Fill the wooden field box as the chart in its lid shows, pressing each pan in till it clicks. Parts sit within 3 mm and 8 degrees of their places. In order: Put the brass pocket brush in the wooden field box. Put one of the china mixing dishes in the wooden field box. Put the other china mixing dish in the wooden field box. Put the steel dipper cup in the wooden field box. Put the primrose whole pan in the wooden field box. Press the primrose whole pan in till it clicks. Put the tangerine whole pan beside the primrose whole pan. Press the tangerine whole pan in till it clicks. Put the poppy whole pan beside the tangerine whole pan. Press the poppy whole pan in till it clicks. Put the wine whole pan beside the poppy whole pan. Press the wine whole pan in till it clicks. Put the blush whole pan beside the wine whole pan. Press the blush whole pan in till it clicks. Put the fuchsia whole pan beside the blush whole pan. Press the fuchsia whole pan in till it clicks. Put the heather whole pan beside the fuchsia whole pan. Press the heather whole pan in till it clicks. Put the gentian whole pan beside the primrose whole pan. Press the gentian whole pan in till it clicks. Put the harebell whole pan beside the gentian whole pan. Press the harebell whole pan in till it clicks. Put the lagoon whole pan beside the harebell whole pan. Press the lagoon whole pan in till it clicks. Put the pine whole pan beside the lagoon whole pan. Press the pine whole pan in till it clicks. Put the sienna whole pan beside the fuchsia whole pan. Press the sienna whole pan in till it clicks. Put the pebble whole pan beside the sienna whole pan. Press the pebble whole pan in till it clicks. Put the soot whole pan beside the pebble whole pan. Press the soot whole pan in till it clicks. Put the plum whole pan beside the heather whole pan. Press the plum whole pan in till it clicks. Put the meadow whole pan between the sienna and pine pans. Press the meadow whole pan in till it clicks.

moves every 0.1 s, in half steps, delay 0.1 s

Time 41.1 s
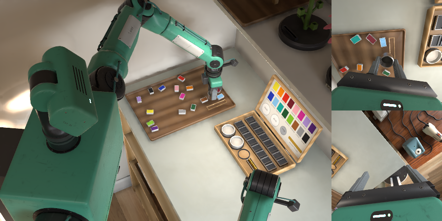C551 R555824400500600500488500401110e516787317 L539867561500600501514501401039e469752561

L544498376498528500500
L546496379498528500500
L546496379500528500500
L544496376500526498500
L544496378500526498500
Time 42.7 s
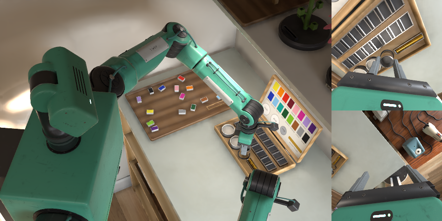C551 R555824400500600500488500401110e516787318 L564871500500600500466500406039e497770546

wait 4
L495510497
L493522496e508508491
L495522497e508508491
L498512498e508504493
L498508500
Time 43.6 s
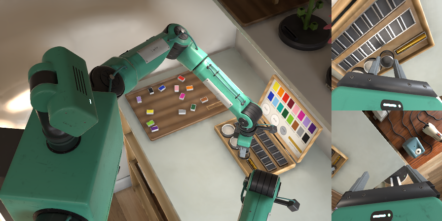C551 R555824400500600500488500401110e516787318 L563875500500600500466500406039e498771545

L498504500
L496502499
hold
hold
L496502497500502500510
L496502497500502500506
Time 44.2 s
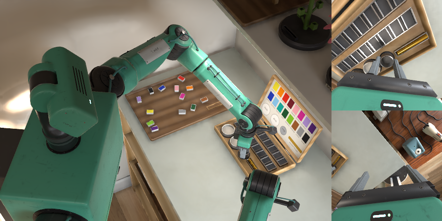C551 R555824400500600500488500401110e516787318 L563876500500600500466500406039e498772545

hold
hold
L496488499
L496474499
L489464506500498498500
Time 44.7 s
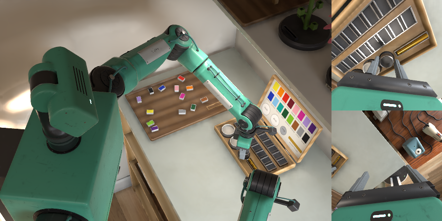C551 R555824400500600500488500401110e516787318 L563875500500600500465500406045e498771545

L470462516500496500500
L444472531500494500500
L419486546500492500500
L400496559500488500500
L390498565500488500500
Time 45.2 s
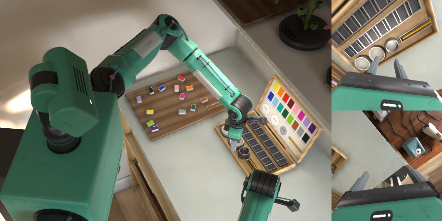C551 R555824400500600500488500401110e516787318 L549869509500600500471500404045e483762555

L386500568500488500500
L386500566500486500500
L384500568500486502500
L384498568500488502500
L386498568500488500500
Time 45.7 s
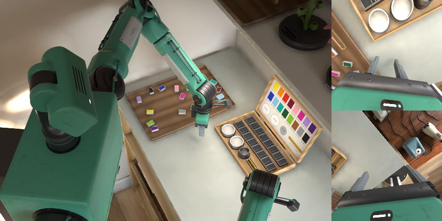C551 R555824400500600500488500401110e516787318 L518869527500600500483500401045e461747563

L386500568500486500500
L384500568500486500500e442444504
L386498568500488500500
L390498565500488500500
L396500560500488502500
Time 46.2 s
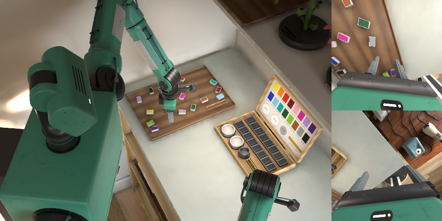C551 R555824400500600500488500401110e516787318 L487869546500600500495500400045e446731564

L418500548500492500500
L440498534502494500500
L463502519
L484508507500498500500
L496508499
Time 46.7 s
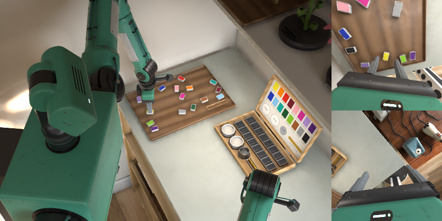C551 R555824400500600500488500401110e516787318 L470869556500600500501500400045e444726563

hold
hold
hold
L498508498500502500484
L498518498500506500500
